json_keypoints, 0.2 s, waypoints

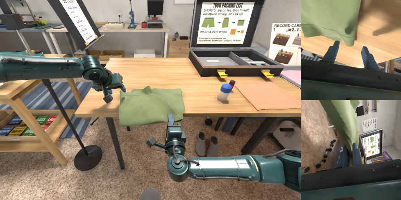R 509 -84 781, 100 0 -1, 1 -1 100, 9. L 623 155 848, 59 -15 -80, 1 98 -18, 56. Base. Head 0 38. Camera 115 0 1188, 79 0 -62, 0 -100 0
{"right": {"points": [389.0, -83.4, 782.2, 508.9, -83.7, 767.0, 509.1, -83.9, 795.9]}, "left": {"points": [553.1, 172.8, 943.7, 623.6, 192.1, 841.3, 623.2, 117.8, 854.9]}, "base": [0.0, 0.0, 0.000], "head": [0.000, 0.663]}

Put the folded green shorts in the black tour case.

{"right": {"points": [389.0, -83.6, 782.1, 508.9, -83.9, 768.1, 509.2, -84.0, 793.5]}, "left": {"points": [555.0, 172.8, 941.6, 625.5, 192.1, 839.3, 625.2, 117.8, 852.9]}, "base": [0.1, -0.1, 0.000], "head": [0.002, 0.662]}
